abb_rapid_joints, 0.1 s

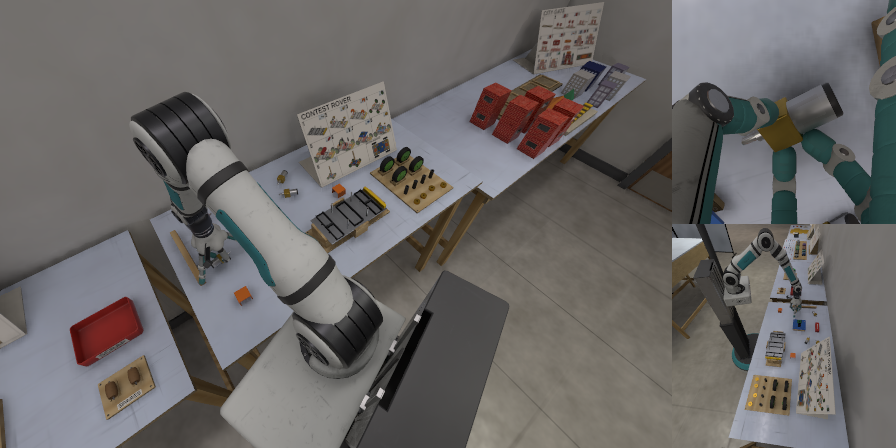R joints 7 46 105 0 29 -2, 570 -58 894, 0 0 -100, 100 -10 0, 25, tips 0 -20 145, 95 -31 143, 12 18 145, -12 17 145, -99 -32 141. Torso joints 799. Base. Camera -16 125 1735, 32 -49 -81, -83 -55 0
MoveAbsJ [6.7,46.2,105.0,0.5,28.5,-1.7], vmax, fine, tool0;
g_MoveTo 25.0;
Set_thumb [0.0,-19.8,144.9];
Set_index [95.4,-30.8,143.0];
Set_middle [12.0,17.7,145.3];
Set_ring [-11.6,16.6,144.7];
Set_little [-98.6,-32.1,140.9];
Set_torso [798.5];
Set_base [0.0,0.0,0.0];

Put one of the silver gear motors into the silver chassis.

MoveAbsJ [6.7,42.3,106.2,0.5,31.4,-1.7], vmax, fine, tool0;
g_MoveTo 10.1;
Set_thumb [0.0,-7.8,138.9];
Set_index [100.0,-32.2,139.6];
Set_middle [6.0,6.7,140.3];
Set_ring [-6.6,8.6,140.7];
Set_little [-100.6,-32.8,139.8];
